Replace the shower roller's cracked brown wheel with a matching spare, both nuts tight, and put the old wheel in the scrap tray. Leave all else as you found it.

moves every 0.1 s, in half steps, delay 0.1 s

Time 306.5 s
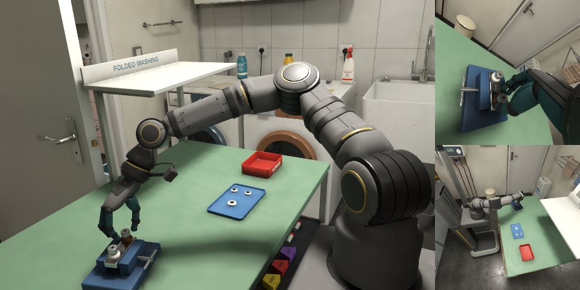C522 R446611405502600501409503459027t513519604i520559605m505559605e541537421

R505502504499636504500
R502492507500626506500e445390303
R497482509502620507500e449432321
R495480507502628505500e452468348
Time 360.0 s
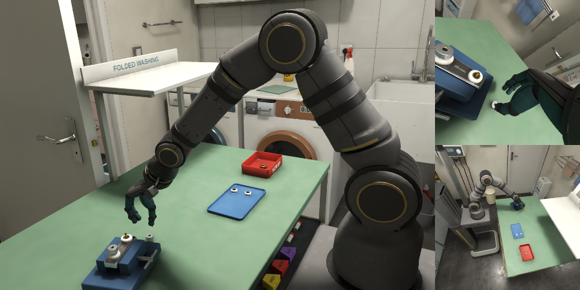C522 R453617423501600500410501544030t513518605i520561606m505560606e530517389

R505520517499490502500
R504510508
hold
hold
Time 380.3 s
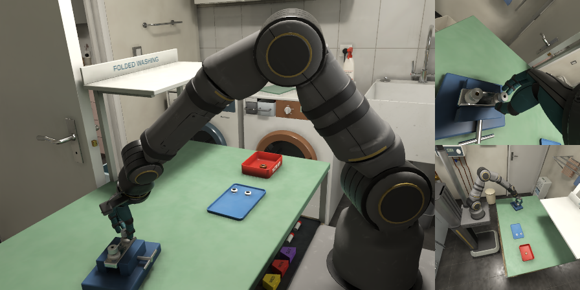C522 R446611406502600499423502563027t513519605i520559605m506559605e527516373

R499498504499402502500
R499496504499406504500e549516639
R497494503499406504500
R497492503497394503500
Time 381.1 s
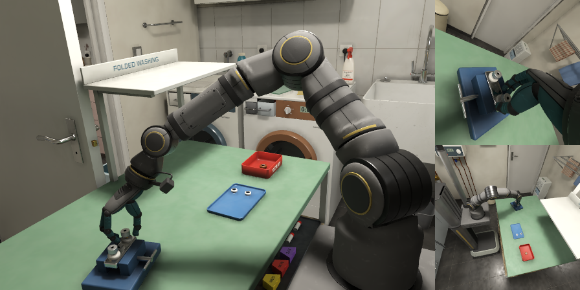C522 R446612405502600502409503459027t513519605i520559605m506559605e538528413

R500494511493358502500
R502498507494360500500
R502500505496368499500t500504499i500498500m500497500
R504502501496392499500t500506499i500496500m500496500
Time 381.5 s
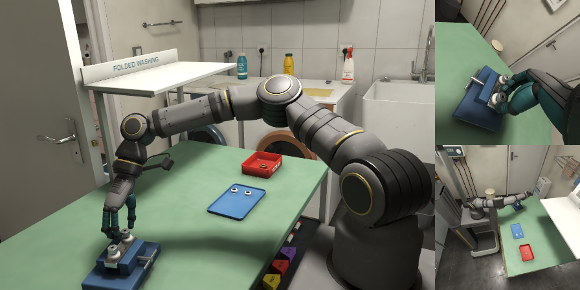C522 R446610406499600501471501404026t513520605i520558605m506558605e527552422

R504500500496420499500t500505500i500496500m500496500
R504500500497454497500i500496500m500496500
R504500501t500503500i500496500m500496500
Rt500504500i500496500m500496500
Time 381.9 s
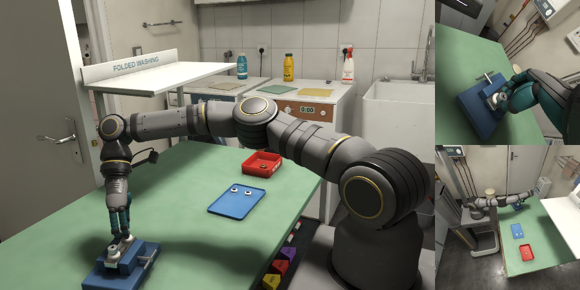C522 R446610406499600500504500400017t513524604i520554605m506554605e519558417

Rt500499500i500496500m500496500
Rt500501500i500499500m499500500
R502500501500500500500t500506498i500498499m499498499
Rt501511497i499497498m499497498
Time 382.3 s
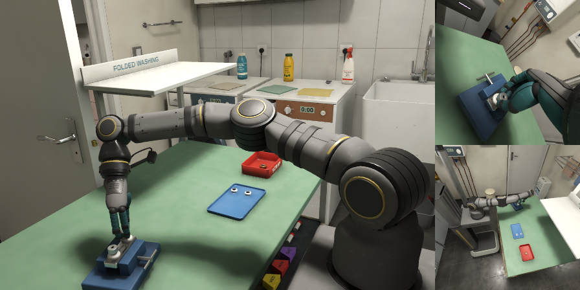C522 R446611406500600500506500400015t513525605i520552606m505552605e517558415

Rt501511497i499496498m500496498
Ri499495499m500496498
hold
hold
R500498500m500496499
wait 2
R500498500500502500500
R500498500500514500500
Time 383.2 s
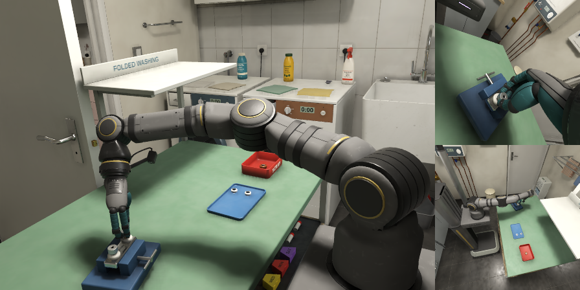C522 R446611406500600500506500400012t513527604i520551605m505551605e517558415

R500498500500532500500
R500498500500566500500
R500498500500598500500
R502498501500624500500
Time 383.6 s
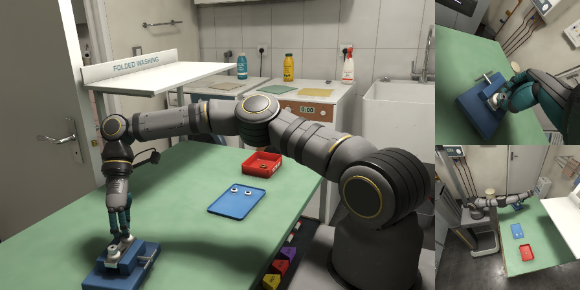C522 R446611406500600500486500401012t513526604i520551605m505551605e525554420

R503500499500636500500
R503500499499640502500
R501500498499642502500
R501502498499642502500
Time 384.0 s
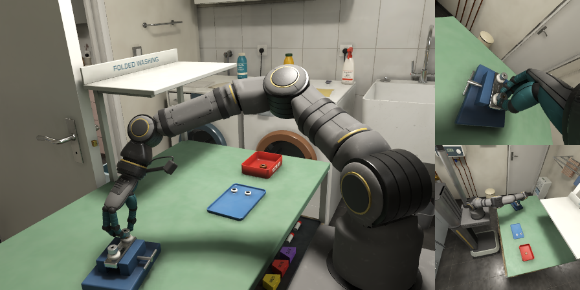C522 R446610406501600501424501434012t512526604i520551605m505551605e539537420

R503504499500640500500
R502502501501628503500e461388332
R501498503501614503500
R500492504500600504500e456450341
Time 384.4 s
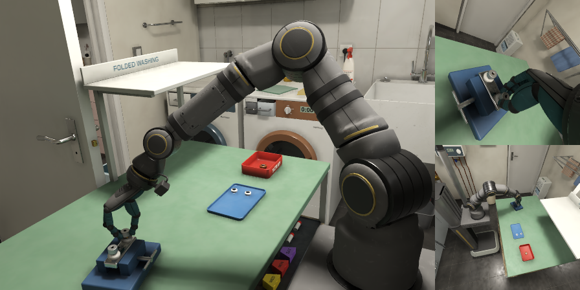C522 R446612405503600500400503494012t511527604i520550605m505552605e536521404

R499492504501596503500e458472353
R499492504501598503500e460490370
R499492504504602501500
R499492504506614502500t502507498i499494498m500493497
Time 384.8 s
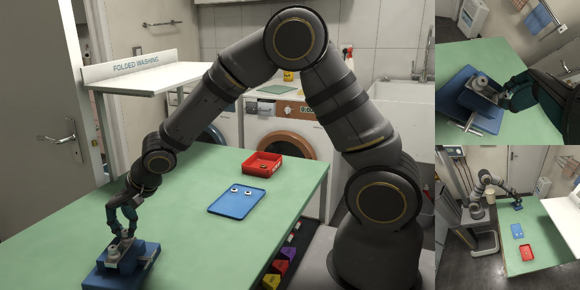C522 R446611405501600498414502551012t513528604i520552606m505553605e528515377

R499492504506626500500
R499492504506636500500
R499492502504642500500
R500494500504644500500t500510497m500497499
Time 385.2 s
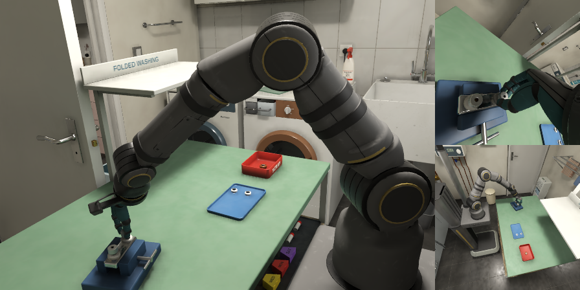C522 R446611406500600499465501593012t514526604i520551605m505550604e520521366

R500496500503642499500
R501496498501634498500
R501498498501620498500t501509497i499498499m500498499
R501498498501590498500t501503500i500499500m500499500
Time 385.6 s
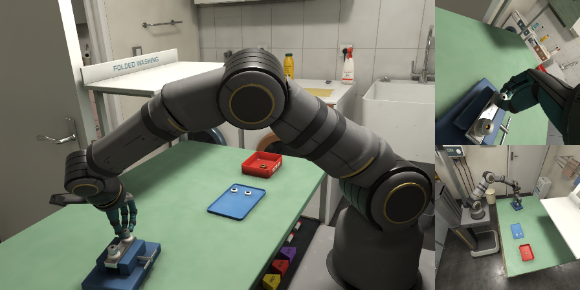C522 R446611406500600500538500592012t512525604i520550605m506551605e508534365

R501498498501558498500t501499500i500501500m500500499
R501498498500524500500t501498500i500501500m500501500
R500498500498496499500t501498500i500502500
R502500501498460499500t500497500i500502500m500502500
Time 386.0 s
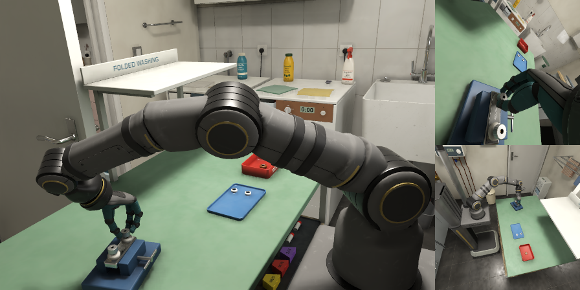C522 R446611406500600500565500576015t513524605i520552605m506552605e504540367

R502500501498426499500t500495500i500506500m500506500
R501498503500394500500t500496500i500506500m500507500
R502498501500374500500t500498500m500505500
R502498501500362500500m500502500e581410506
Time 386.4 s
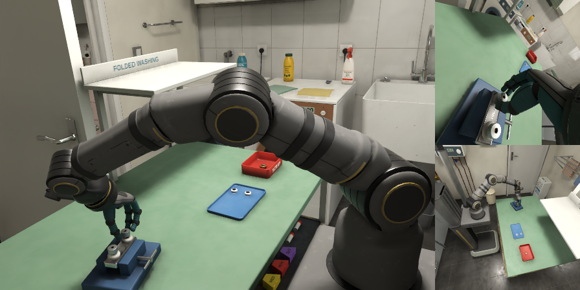C522 R446611406500600500540500592025t513520605i520557605m506557605e509533365

R503500499500358500500
R501500498499356502500
R501500496497358501500
R501500496497368501500
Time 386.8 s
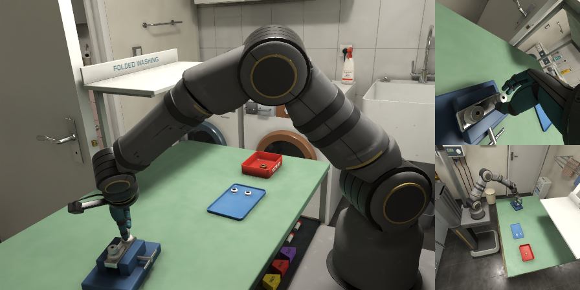C522 R446611406501600500467500594027t513519605i520559605m506559605e521520367

R503500499497382501500
R501500503499392502500
R500498504499400502500e543500620
R498496506499406502500
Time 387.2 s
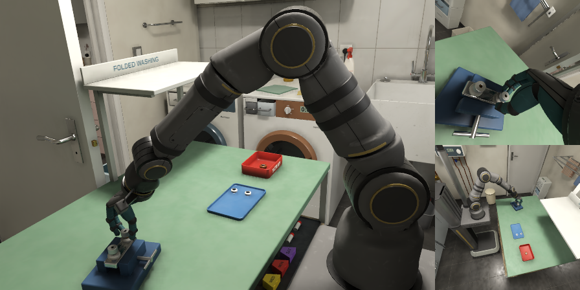C522 R447612405502600500412502547027t513519605i520559605m506559605e530515382

R496494505499408504500e550534648
R497494503497396503500
R497490503495380502500
R495486507494366504500
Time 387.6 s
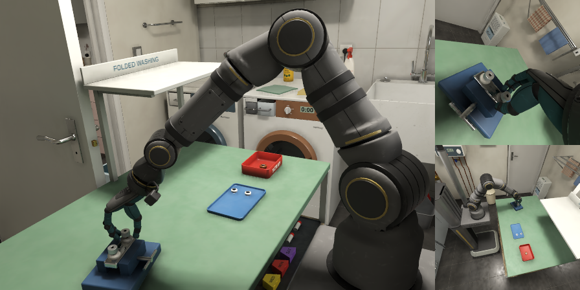C522 R447612405503600501400503504027t513519605i520559605m506559605e535519398

R496482511493360506500
R498486512494358504500
R500492511495358502500
R502498507494360500500
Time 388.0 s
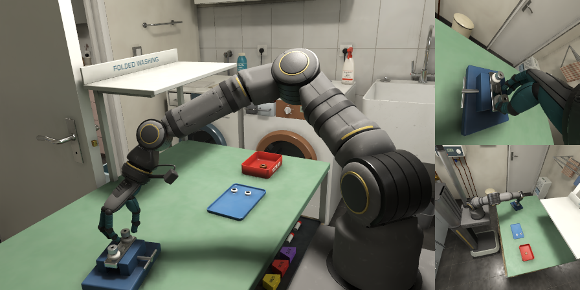C522 R446610405500600502429502429027t513519605i520559605m506559605e536544423

R502500505494364498500t500504500i500497500m500498500
R504502501494388498500t500506500i500495500m500495500
R504502500496418499500t500506500
R504502500497452497500t500505500i500495500m500495500
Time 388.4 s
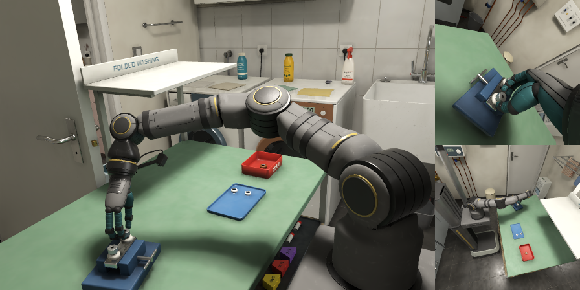C522 R445610406499600501491501400020t513523605i520556605m506556605e521557418

R504500501499476497500t500503500i500495500m500495500
Rt500500499i500495500m500495500
Ri500495500m500495500
Rt500504499i499499499m500499499
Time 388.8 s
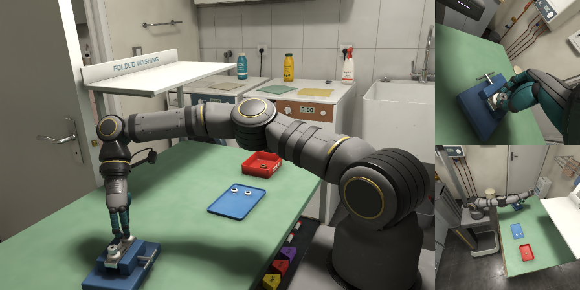C522 R446611406500600500506500400014t513525605i520551606m506552605e518558416

Rt501509499i499498499m499499499
R501500503500502500500t501513497i499496498m499497498
R502500501500514500500t501513496i499495498m500496498
R500498500500532500500t501512497i499494498m500495498
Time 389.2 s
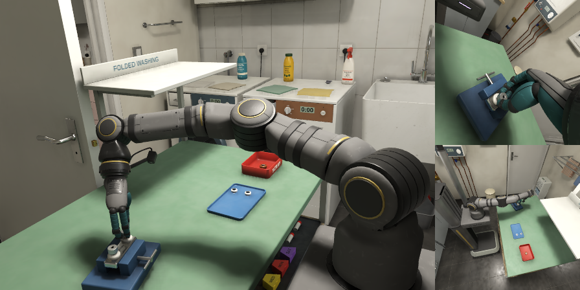C522 R446611406500600500506500400012t513526605i520551605m505551605e518558416

R500498500500566500500t501511497
R500498500500598500500
R502498501500624500500
R503500499499636502500
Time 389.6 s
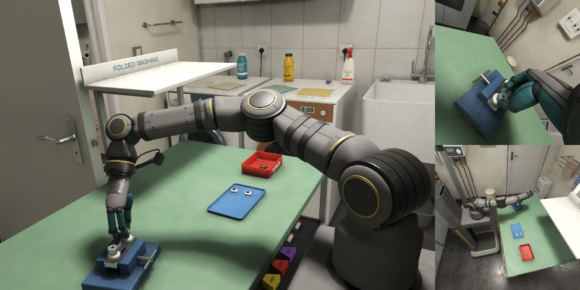C522 R446611406500600501479501402012t512526605i520551605m505551605e525554420

R503500499499642502500
R501500498499642502500
R501502498497644501500
R503504499499640502500
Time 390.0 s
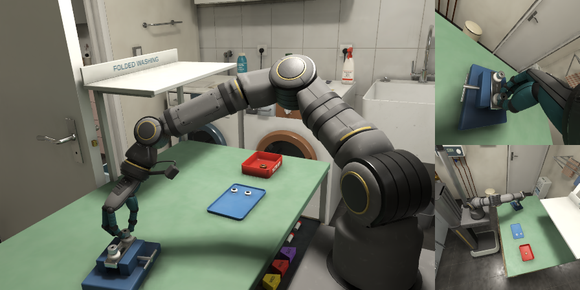C522 R446611406501600501413502450011t512526605i520550605m505551605e539531416

R502502501499628502500e461388332
R501498503501612503500
R500494504500600504500e455450343
R499492502501598503500e456472354
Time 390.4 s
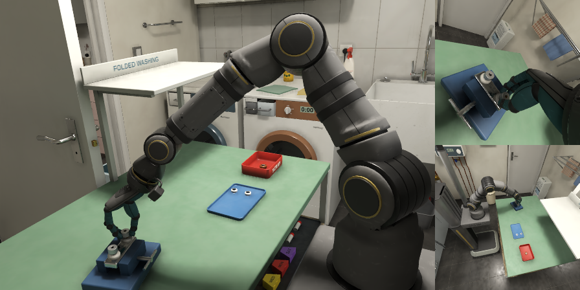C522 R446612405502600500400502509011t511527604i520550605m505552605e535518397

R499492502501600503500t504510497m500493497e458490370
R499492504504606501500e459504385
R499492504506618502500
R499492504506628500500
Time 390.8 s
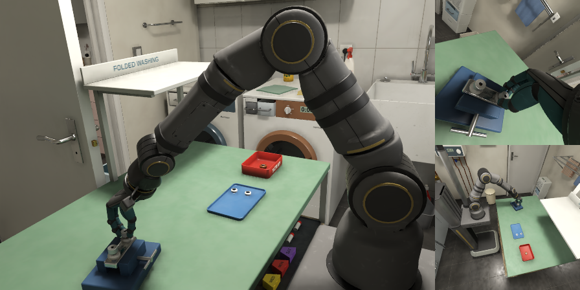C522 R446611406501600498419502558011t513528604i521551605m506552605e528515377

R497492501506638500500t500509498i498492498
R499494502504642500500
R500494500503642499500t499512496i499494498m499496498
R501496498503640499500
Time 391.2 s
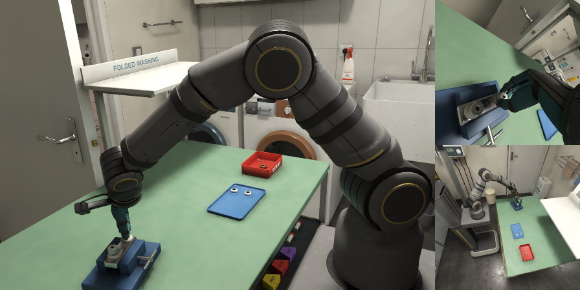C522 R446611406500600499486501599012t513525605i520549605m505550604e516524366

R501496498501632498500
R501496498501618498500t501509497i499497499m500497499
R503496499500588500500t501502500i500499500m500499500
R503498499500556500500t501499500i500501500m501500500
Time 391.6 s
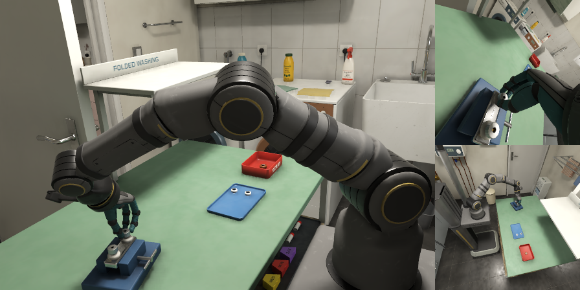C522 R446611406500600500547500588012t512526605i520550605m505551605e508535366

R503498499500522500500t501498500i500501500m500500499
R502500501498492499500t501498500i500502500m500501499
R501500503498454499500t500497500i499502500m500502499
R501500503500420500500t500494500i500507500m500507500
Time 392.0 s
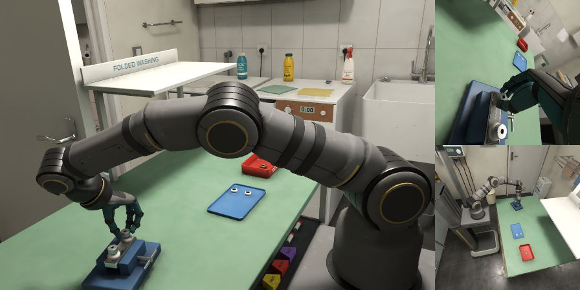C522 R446611406500600500563500578016t513523605i521552605m505552604e505539367

R501498503500392500500t500495500i500507500
R502498501500374500500t500498500i500505500m500504501
R503500499500362500500
R501500498500358500500
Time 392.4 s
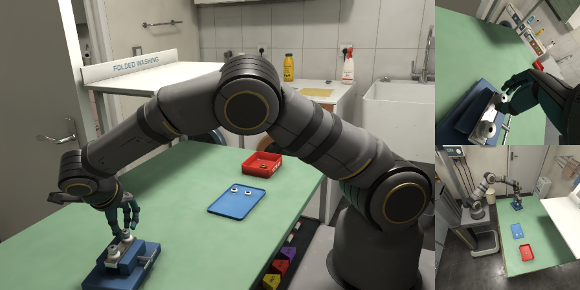C522 R446611406500600500512500599027t512519605i520559605m505559605e515526365

R501500496500356500500
R501500498500360500500
R503500499497370501500
R503500499497380501500
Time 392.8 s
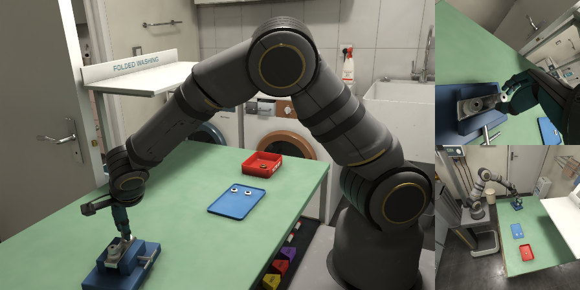C522 R446611406501600500448500585027t512519605i520559605m505559605e523518368

R502500501497390501500
R499498504499400502500
R498496506499406504500e550518642
R496494505499404504500
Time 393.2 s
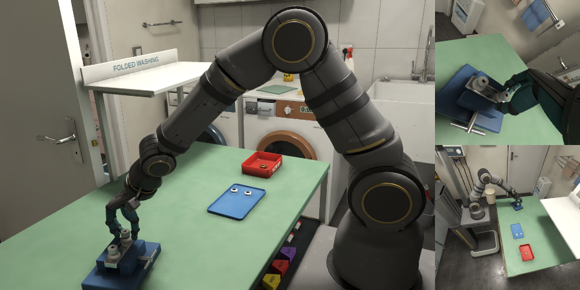C522 R447612405502600500406502533027t512519605i520559605m505559605e532516388

R497492503497392503500
R494488504495376502500
R495484509494366504500m500501500
R496482511493360506500
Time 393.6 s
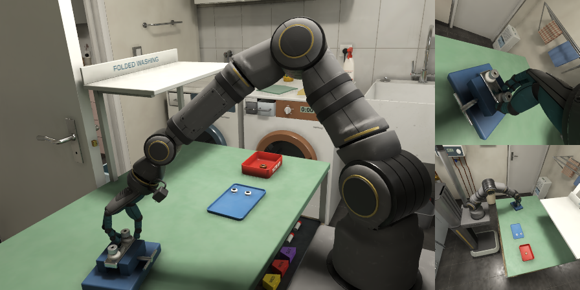C522 R446613404503600502403504475027t512519605i520559605m505559605e539529414

R498486512494358504500
R501494509493358502500
R502498507494360500500
R503502503494370498500t500506500i500495500m500496500
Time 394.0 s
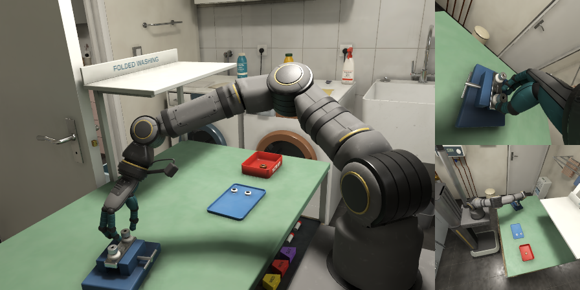C522 R446610406500600502447502415027t512519605i520559605m505560605e532550423

R504502501496394499500t500507500i500494500m500495500
R504500500497424497500i500494500m500495500
R504500501497456497500t500506500i500494500m500495500
R504500501t500501500i500494500m500495500
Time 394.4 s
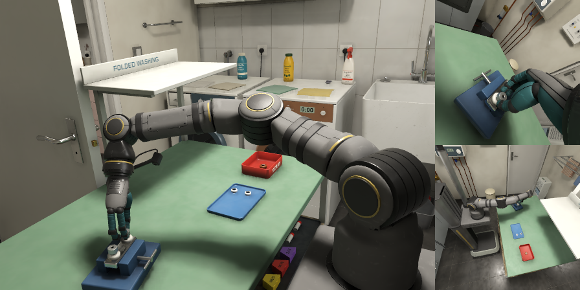C522 R446611406499600500500500400016t513525605i520553606m505555605e519558417

Rm500495500
Ri499499499m500495500
Rt500506499i499496499m500499500
Rt501511497i499495498m500499498
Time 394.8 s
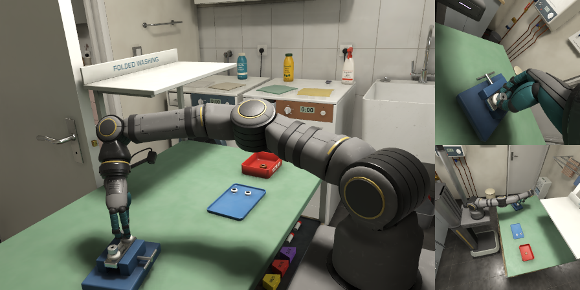C522 R446611406500600500506500400014t512524605i520551606m505550606e517559416

R501500503500504500500t501512497i499494498m500498498
R502500501500518500500i499494498m500497498
R502498501500538500500
R502498501502572501500
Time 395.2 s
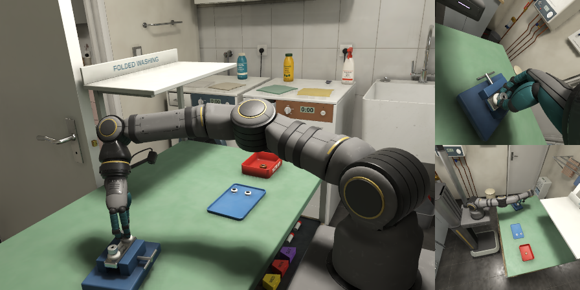C522 R446611406500600500502500400012t512526605i521550606m505551605e520558417

R500498500502604501500
R502498501500626500500m500496499
R502500501497638501500t503512496i498493498
R502500501497642501500t503513496m500495498
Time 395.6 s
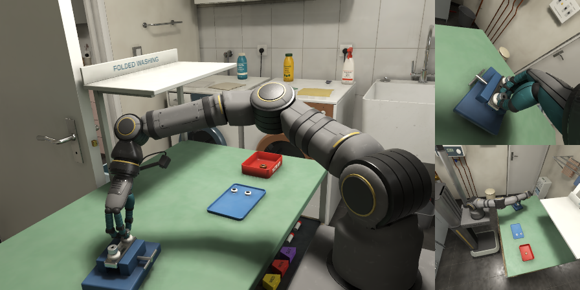C522 R446611406501600501451501413012t512526605i521550606m505551605e534547423

R503502499499644502500
R503504499500644500500
R502504501500638500500
R501500503501624503500e458392329
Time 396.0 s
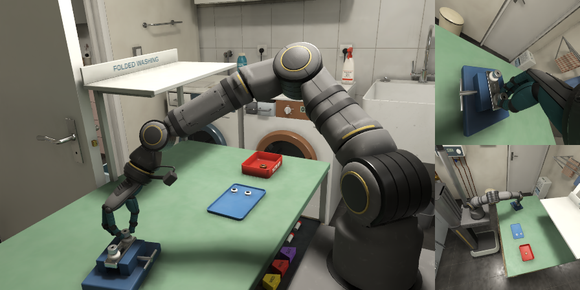C522 R446611406502600501407502462011t511526605i520549606m506551605e539531416

R500496504500610504500
R500492504500600504500e456452341
R501492503501598503500e458474354
R499492502501600503500t503511497m499493498e460492372
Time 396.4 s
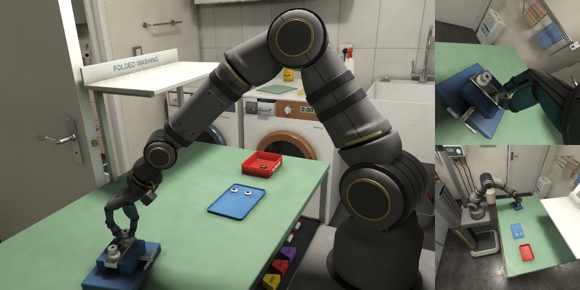C522 R446612406501600499405502530011t512528604i520550606m506552605e531516385

R499492504504608501500e459506391
R499492504506620502500i498491497m499492497
R499492504506632500500
R499492504507640498500
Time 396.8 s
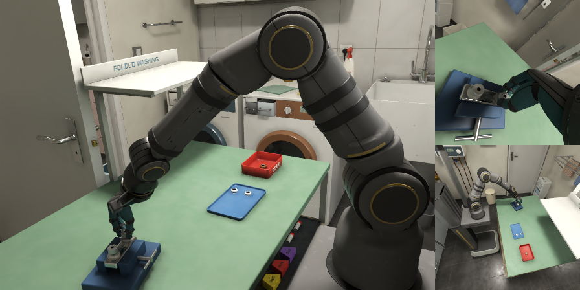C522 R446612406500600497431502572011t513528605i520551606m505552605e526516373

R499494502504642500500
R502494501503642499500t500513496m500496498
R503494499503640499500
R503496499501632498500
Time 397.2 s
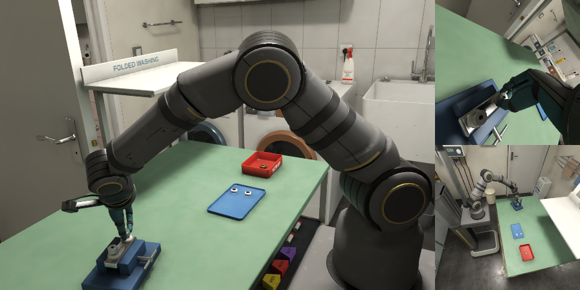C522 R446611406500600499499501600011t513525605i520549606m505550605e516525366

R501496498501612498500t501509498i499496499m500498499
R503496499501582498500t501501500i500499500m500499500
R503496499500548500500t501499500i500501500m500500499
R503498499500516500500t501498500i500501500m500501500
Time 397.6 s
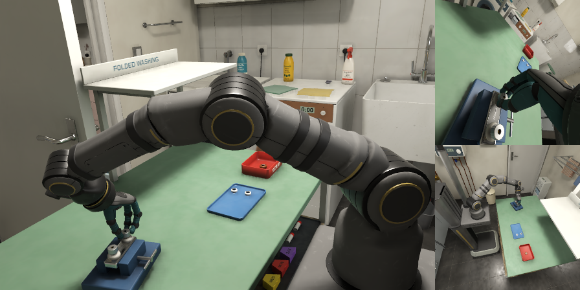C522 R446611406500600500562500579013t512525605i520550606m505551605e504540368

R500498500500484500500t501498500i500502500m500502500
R499500502498448499500t500498500i500502500m500502500
R499500502498414499500t500494499i500509499m500507500
R501498503500388500500t500496499i500508499
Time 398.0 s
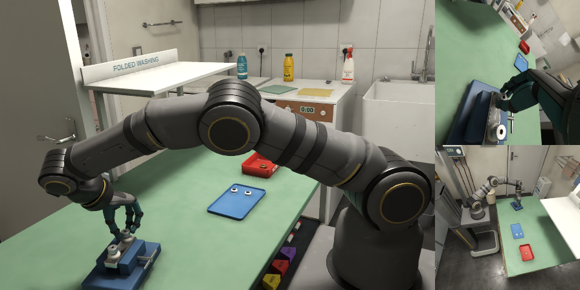C522 R446611406500600500554500584018t513522605i520553606m505553605e507536367

R502498501500370500500i500505499
R503498499500362500500
R503500499500358500500
R503500497500356500500t500501500
